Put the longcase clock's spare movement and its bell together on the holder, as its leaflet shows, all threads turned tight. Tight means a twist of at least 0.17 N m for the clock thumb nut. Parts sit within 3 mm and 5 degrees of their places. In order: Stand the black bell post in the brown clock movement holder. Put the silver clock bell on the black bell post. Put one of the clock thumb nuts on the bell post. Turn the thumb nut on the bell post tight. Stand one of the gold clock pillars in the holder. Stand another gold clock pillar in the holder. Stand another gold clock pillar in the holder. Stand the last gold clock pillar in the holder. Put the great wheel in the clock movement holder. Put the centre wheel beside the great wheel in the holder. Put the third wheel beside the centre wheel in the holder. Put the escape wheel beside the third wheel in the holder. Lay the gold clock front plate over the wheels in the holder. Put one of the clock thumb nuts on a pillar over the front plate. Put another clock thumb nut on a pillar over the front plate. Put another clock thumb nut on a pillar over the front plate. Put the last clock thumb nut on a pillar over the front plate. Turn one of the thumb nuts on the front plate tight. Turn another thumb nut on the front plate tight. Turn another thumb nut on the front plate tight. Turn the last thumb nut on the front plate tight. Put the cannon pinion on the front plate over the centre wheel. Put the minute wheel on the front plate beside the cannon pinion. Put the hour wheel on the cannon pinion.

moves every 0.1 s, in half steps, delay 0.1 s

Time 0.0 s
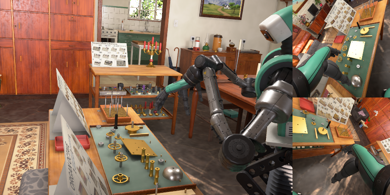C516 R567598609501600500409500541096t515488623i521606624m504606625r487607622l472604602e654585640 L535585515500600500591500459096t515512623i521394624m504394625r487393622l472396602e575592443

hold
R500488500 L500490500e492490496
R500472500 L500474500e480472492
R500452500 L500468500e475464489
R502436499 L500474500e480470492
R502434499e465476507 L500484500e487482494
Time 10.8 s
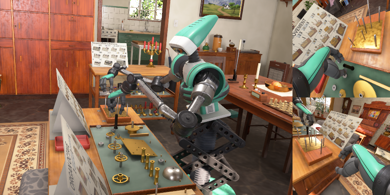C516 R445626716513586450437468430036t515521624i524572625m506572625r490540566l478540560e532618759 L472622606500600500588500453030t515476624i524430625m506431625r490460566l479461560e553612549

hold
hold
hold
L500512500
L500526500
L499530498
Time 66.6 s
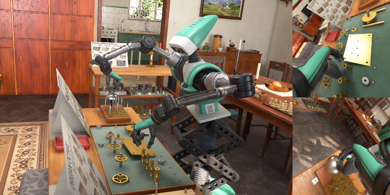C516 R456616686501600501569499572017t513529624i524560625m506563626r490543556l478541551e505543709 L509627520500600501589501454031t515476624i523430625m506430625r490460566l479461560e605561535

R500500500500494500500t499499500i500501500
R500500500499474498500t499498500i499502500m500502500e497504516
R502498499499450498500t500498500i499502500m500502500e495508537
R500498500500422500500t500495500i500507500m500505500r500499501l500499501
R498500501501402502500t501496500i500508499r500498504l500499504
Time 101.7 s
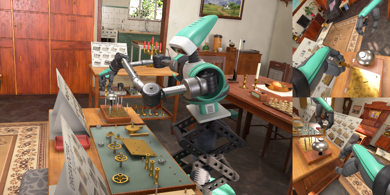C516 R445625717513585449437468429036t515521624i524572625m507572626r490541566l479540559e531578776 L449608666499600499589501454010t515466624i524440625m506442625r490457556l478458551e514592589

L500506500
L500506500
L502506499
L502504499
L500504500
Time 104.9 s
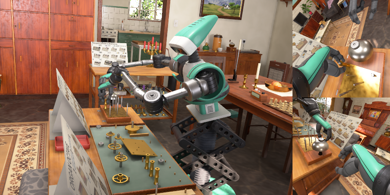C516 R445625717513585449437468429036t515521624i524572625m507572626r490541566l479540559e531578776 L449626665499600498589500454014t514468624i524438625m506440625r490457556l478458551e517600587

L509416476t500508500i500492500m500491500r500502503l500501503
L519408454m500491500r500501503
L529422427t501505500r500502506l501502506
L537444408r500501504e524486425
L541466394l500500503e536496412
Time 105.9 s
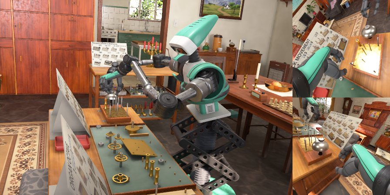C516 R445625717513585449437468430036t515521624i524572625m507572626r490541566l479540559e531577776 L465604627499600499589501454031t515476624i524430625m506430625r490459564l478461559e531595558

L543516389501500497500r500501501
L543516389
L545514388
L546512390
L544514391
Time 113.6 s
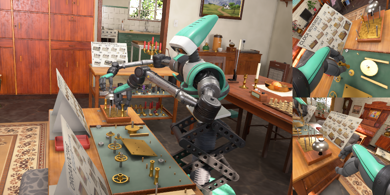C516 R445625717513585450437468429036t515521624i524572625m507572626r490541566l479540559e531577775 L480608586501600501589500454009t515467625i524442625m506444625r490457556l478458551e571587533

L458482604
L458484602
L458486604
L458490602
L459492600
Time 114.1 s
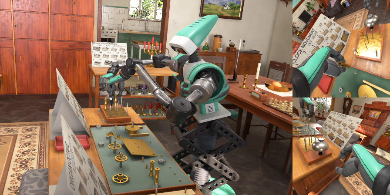C516 R445625717513585450437468429036t515521624i524572625m507572626r490541566l479540559e531577776 L467604615501600500589499454009t516467625i524442625m506444625r490457556l478458551e539596550

L464496590
L471502573
L481510551
L488516529
L494514515
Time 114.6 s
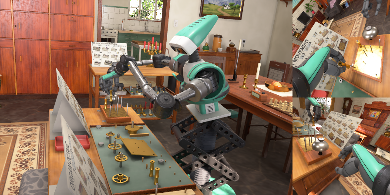C516 R445625717513585449437468429036t515521624i524572625m507572626r490541566l479540559e531577776 L460605632501600500589499454009t516467625i524442625m506444625r490457556l478458551e529596561

L497508505
L500502500t499490497m500506497
hold
hold
hold
L502504499
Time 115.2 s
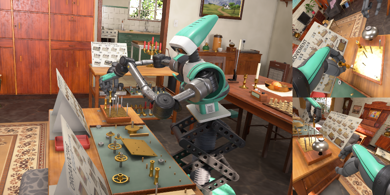C516 R445625717513585449437468429036t515521624i524572625m507572626r490541566l479540559e531577776 L460607633500600500589500454009t515467625i524442625m506444625r490457556l478458551e528597562

L503508501499500503500
L503508501
L502504499
L502502499
L500504500
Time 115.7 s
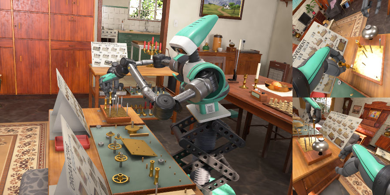C516 R445625717513585449437468429036t515521624i524572625m507572626r490541566l479540559e531577775 L460609633499600500589501454009t515467625i524442625m506444625r490457556l478458551e529598562

L500506500
L500506500
L502504499
L502504499
hold
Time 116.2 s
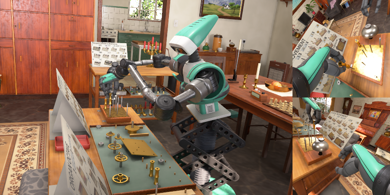C516 R445625717513585449437468429036t515521624i524572625m507572626r490541566l479540559e531577775 L460610633499600500589501454009t515467625i524442625m506444625r490457556l478458551e530599562

L500502500
hold
hold
Lt498490497i499504499
hold
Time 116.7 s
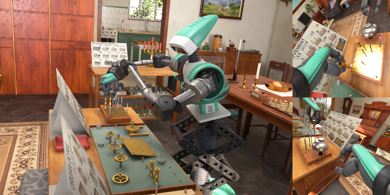C516 R445625717513585449437468429036t515521624i524572625m507572626r490541566l479540559e531577775 L460611633499600500589501454009t515467625i524442625m506444625r490457556l478458551e530599562

L500500500
L500514500
L502530499
L502538499
L500538500
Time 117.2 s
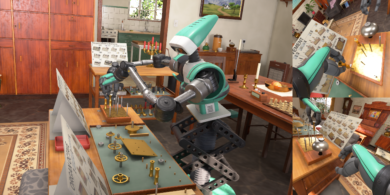C516 R445625717513585449437468429036t515521624i524572625m507572626r490541566l479540559e531577775 L460615633499600500589501454009t515467625i524442626m506444625r490457556l478458551e531602561

L500540500
L500540500
L502540499e510510492
L502536499
L500528500
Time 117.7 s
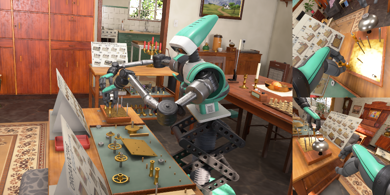C516 R445625717513585449437468429036t515521624i524572625m507572626r490541566l479540559e531577776 L460624633499600500589501454009t515467625i524442626m506444625r490457556l478458551e533605560

L500516500
L500506500
hold
hold
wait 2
Lt500495499i499502500m500503499
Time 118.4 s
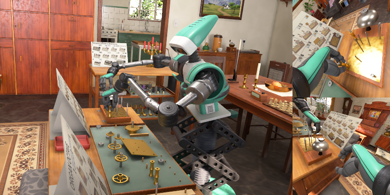C516 R445625717513585449437468429036t515521624i524572625m507572626r490541566l479540559e531578776 L460628633499600500589501454009t515468625i524442626m506444625r490457556l478458551e534606560

Lt501500500i500501500m500501500
L500498500t500501500i500499500m500499500
L502492499t500501500i500498500m500498500
L502472499t499502500i500497500m500497500
L501446496t500502500i500497500m500497500
L507430483t500507499i500492499m500491499r500501504l500501503
L515428463t500507500i500491500m500490500
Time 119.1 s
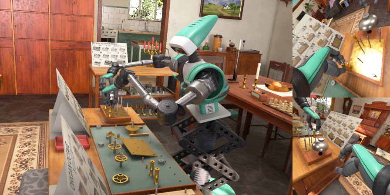C516 R445625717513585449437468429036t515521624i524572625m507572626r490541566l479540559e531578776 L460621632499600500589501454017t515471625i524438626m506440626r490457556l478458551e533604560

L527442436t500505500i500493500r500502507l501502506
L535458415500502500500t500502500
L541476400m501499500r500499503l500500503
L542488396r500500502l500500502
L543498395499504498500r500500502e588476435
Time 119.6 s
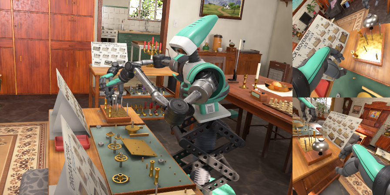C516 R445625717513585449437468429036t515521624i524572625m507572626r490541566l479540559e531578776 L469610610498600500588501453031t515477624i524430626m506430626r490459564l478460558e546598546

L543502395e596468439
L543506393r500501501l501500501
L543508393499502498500r500501501
L543510395
L544508397500504500500
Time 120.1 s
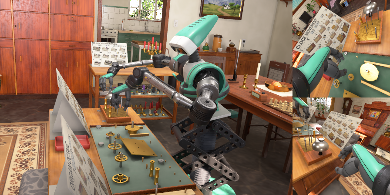C516 R445625717513585449437468430036t515521624i524572625m507572626r490541566l479540559e531577776 L479611585499600500587501451031t515477624i524430626m507430625r490460566l479461559e567590534

L544508397
L542508396499502498500
L542510396499502498500e572408508
L542510396
L543508395500502500500
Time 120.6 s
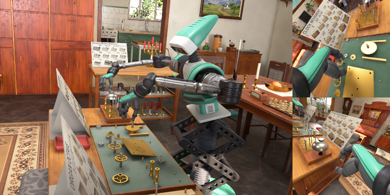C516 R445625717513585449437468430036t515521624i524572625m507572626r490541566l479540559e531578776 L491614559499600500586501449031t515477624i524430626m507430625r490460566l479461559e591567531

L543508395
L543510395499504498500
L542510396
L542512396
L542512398499502498500
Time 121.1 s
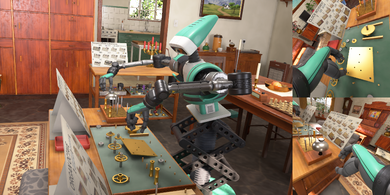C516 R445625717513585449437468429036t515521624i524572625m507572626r490541566l479540559e531578776 L502616531499600500585501448031t515477624i524430626m507430625r490460566l479461559e601559535

L544512397
L544514397499502498500
L541518400500502500500
L536520406500504500500
L533522422
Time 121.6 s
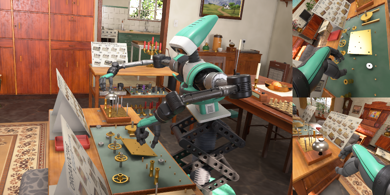C516 R445625717513585449437468429036t515521624i524572625m507572626r490541566l479540559e531578776 L513620505499600501584501446031t515477624i524430626m507430625r490460566l479461559e601561534

L527526441
L516528465499500498500
L505526484
L501518496
hold
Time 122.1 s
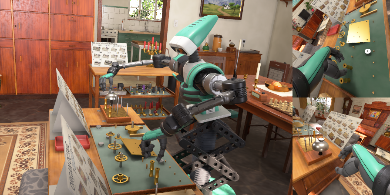C516 R445625717513585449437468429036t515521624i524572625m507572626r490541566l479540559e531578776 L518626494500600501584501445031t515477624i524430626m507430625r490460566l479461559e597566532

hold
hold
hold
L500514500
L500528500
L500532500
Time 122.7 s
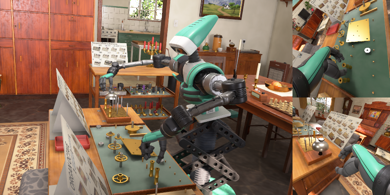C516 R445625717513585449437468429036t515521624i524572625m507572626r490541566l479540559e531578776 L518629494500600501584500445031t515477624i524430626m507430625r490460566l479461559e596567532

L500526500
L500520500
L500516500
hold
hold
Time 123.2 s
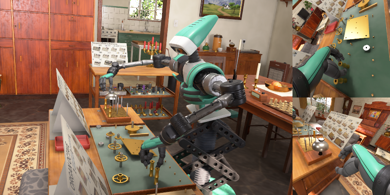C516 R445625717513585449437468429036t515521624i524572625m507572626r490541566l479540559e531578776 L518634494500600501584500445031t515477624i524430626m507430625r490460566l479461559e595568532

hold
Lt500497500i500504500m500503500
L500500500t500494500i500506500m500505500
Li500506500m500505500
Lt500495500i499507500m500506500
Lt500496500i499506500m500506500
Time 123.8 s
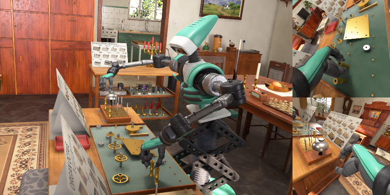C516 R445625717513585449437468429036t515521624i524572625m507572626r490541566l479540559e531578776 L518635494500600501584500445020t515471624i524436626m507435626r490460566l479461559e595568532

Lt500496500i500507500m500506500
Lt500495500i500507500m500506500
Lt500500499i500501500m500506500
Lt501495499i499503499m499502499
Lt501490497i499505497m499502497r500500498l500500498
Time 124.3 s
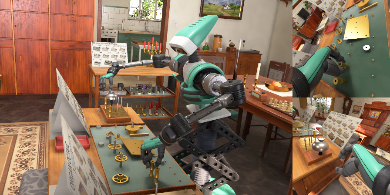C516 R445625717513585449437468429036t515521624i524572625m507572626r490541566l479540559e531578776 L517634494500600501584500445012t515470625i524442626m507443627r490460566l479461559e595568532

L502498499t501491498i499505498m500501498r500500497
L500490500m500502499r500500497l500500497
L500480500t500493498m500503499r500500497
L501470502r500500497l501499498
L501462504r500500497l501499498
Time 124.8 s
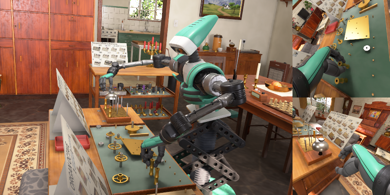C516 R445625717513585449437468429036t515521624i524572625m507572626r490541566l479540559e531578776 L518632494500600500584500445010t515467624i524443626m506442625r490460562l479460556e595568532

L496456514t500492498i499505498m500504498r500500497l500499498
L493452530i499506498l500500498
L486454555t500491497m500505498r500499498l500500498
L482458580m500504498r500499498l500499498
L477466596
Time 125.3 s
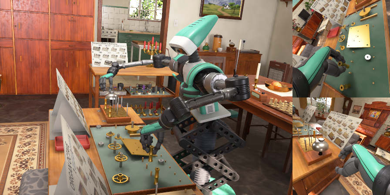C516 R445625717513585449437468429036t515521624i524572625m507572626r490541566l479540559e531578776 L515621502500600500584500445009t515467624i524443626m506442625r490460558l479459553e600563533

L476470605500500500500
L474478607r500499499
L473482610
L473486610e507478508
L473486610r499499499l500500499
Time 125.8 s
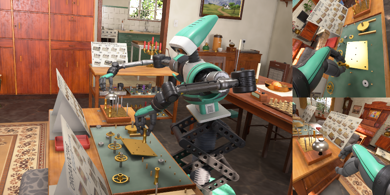C516 R445625717513585450437468429036t515521624i524572625m507572626r490541566l479540559e531578776 L508615532501600500584499445009t515467624i524443626m506442625r490458557l478458552e606555537

L475486609
L475488609
L475488609
L472488608
L473488610
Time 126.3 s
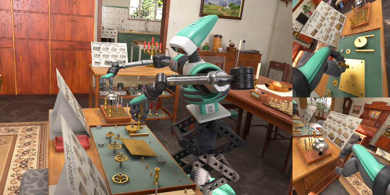C516 R445625717513585450437468429036t515521624i524572625m507572626r490541566l479540559e531578776 L502612558501600500584499445009t515467624i524443626m506442625r489458556l478458551e603554536

L474488607e457520485
L479490591e453534484
L483492575
L485492568
L483494564e424656491
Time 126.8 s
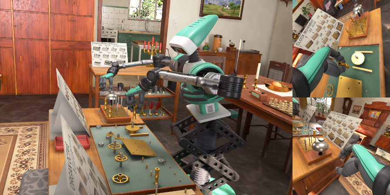C516 R445625717513585449437468429036t515521624i524572625m507572626r490541566l479540559e531577776 L496610582501600500584499445009t515467624i524443626m506442625r489458556l478458551e592562532

L481492565503498501500e411658510
L479490572
L480490587
L477488602
L475488611
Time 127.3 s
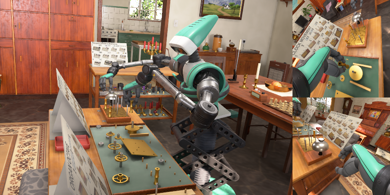C516 R445625717513585450437468429036t515521624i524572625m507572626r490541566l479540559e531577775 L490608601501600501584500445009t515467624i524443626m506442625r489458556l478458551e569595535

L474488612
L475488609
L475488609
L475488611
L475488611
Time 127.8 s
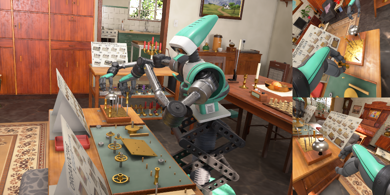C516 R445625717513585450437468429036t515521624i524572625m507572626r490541566l479540559e531577776 L483605630501600500584499445009t515467624i524443626m506442625r489458556l478458551e541602552

L475490609
L475492609
L474494607
L476498605
L477502592
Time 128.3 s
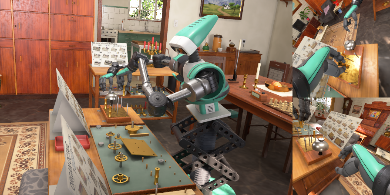C516 R445625717513585450437468429036t515521624i524572625m507572626r490541566l479540559e531577776 L475603661500600499584499445009t515467624i524443626m506442625r489458556l478458551e520599579

L483508575
L487514551
L492520528502500499500
L497516511
hold
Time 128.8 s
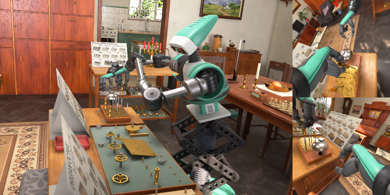C516 R445625717513585449437468429036t515521624i524572625m507572626r490541566l479540559e531577776 L473607673501600499584499445009t515467624i524443626m506442625r489458556l478458551e516598588

hold
hold
L499500498
hold
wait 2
L503502501502500499500
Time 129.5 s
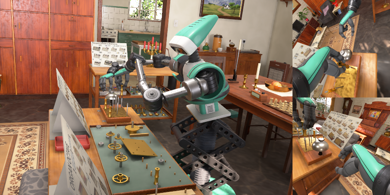C516 R445625717513585449437468429036t515521624i524572625m507572626r490541566l479540559e531577776 L472607673501600500584499445009t515467624i524443626m506442625r489458556l478458551e517599588

L503504503504500499500
hold
L503500501
L502500499
hold
hold
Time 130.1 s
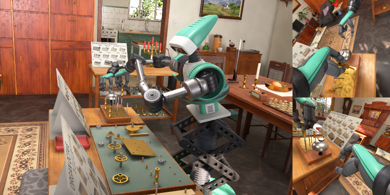C516 R445625717513585449437468429036t515521624i524572625m507572626r490541566l479540559e531577776 L473608674501600502584500445009t515467624i524443626m506442625r489458556l478458551e517600588

hold
L503502501
L503504501
L503506501
L500506500
L500506500
L500506500
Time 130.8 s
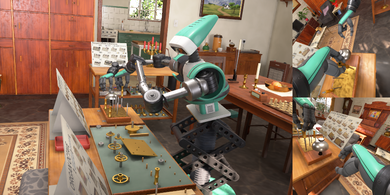C516 R445625717513585449437468429036t515521624i524572625m507572626r490541566l479540559e531577776 L473609674501600502584500445009t515467624i524443626m506442625r489458556l478458551e517600588

L502504499
L502504499
hold
hold
hold
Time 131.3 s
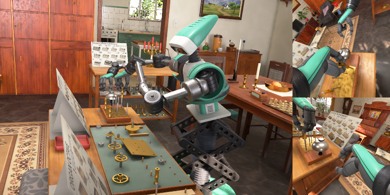C516 R445625717513585449437468429036t515521624i524572625m507572626r490541566l479540559e531577776 L473611674501600502584500445009t515467624i524443626m506442625r489458556l478458551e518601588

L500514500
L500530500
L500540500
L500540500t501491498i498506498m500504499r500499500
L502540499
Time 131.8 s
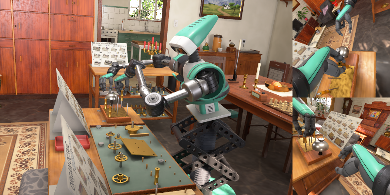C516 R445625717513585449437468429036t515521624i524572625m507572626r490541566l479540559e531577776 L473618674501600502584500445009t515467624i524443626m506442625r490458556l478458551e520605586

L502540499
L500538500e509514489
L500538500e508512491
L500528500
L502516499
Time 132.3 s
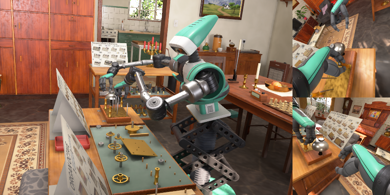C516 R445625717513585449437468429036t515521624i524572625m507572626r490541566l479540559e531578776 L473627674501600502584500445009t515467624i524443626m506442625r490457556l478458551e522608585

L502506499
hold
L500500500
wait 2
Lt500495499i499503499m500502499
L500498500t499500500i500501500m500501500
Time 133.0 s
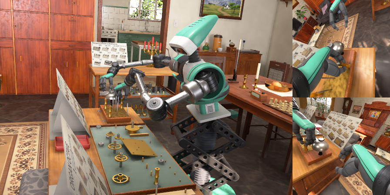C516 R445625717513585449437468429036t515521624i524572625m507572626r490541566l479540559e531578776 L473629674501600502584500445010t515467624i523443626m506442625r490457556l478458551e522609585

Lt500501500i500499500m500499500
L500492500t500501500i500498500m500498500
L502470499t500502500i500497500m500497500
L503446495t500502500i500497500m500497500
L506430479t500508500i500490500m500491500r500502503l500501503
L509428457i500490500m500491500r500503504
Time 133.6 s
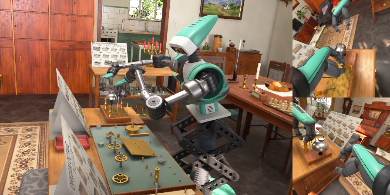C516 R445625717513585449437468429036t515521624i524572625m507572626r490541566l479540559e531577776 L473619672501600502584500445020t515472625i524437626m507436626r490458557l478459551e520605584

L517442429500498500500t500504500r500502506l501502506
L524458406r500500504
L526474394500498500500r500500503l500500503e539496414
L527486390r500500502l500500502
L528494388497498499500r500500502
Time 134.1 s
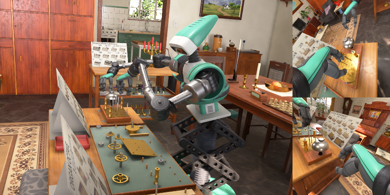C516 R445625717513585449437468429036t515521624i524572625m507572626r490541566l479540559e531578776 L478609652500600502584501446031t515476625i524430626m507430626r490460563l478460557e525603571

L528500388r500500502
L526502388r500500502l501500501
L528506388500498500500l501500501
L528506388
L528506388
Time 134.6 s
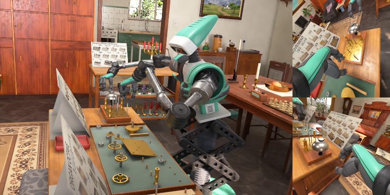C516 R445625717513585449437468430036t515521624i524572625m507572626r490541566l479540559e531577776 L486610623500600502585501448031t515476625i524430626m507430626r490460566l479461559e544603549

L527506390497500499500e610454432
L527506390497498499500
L528504392
L527506396
L526504405497500499500e613346484
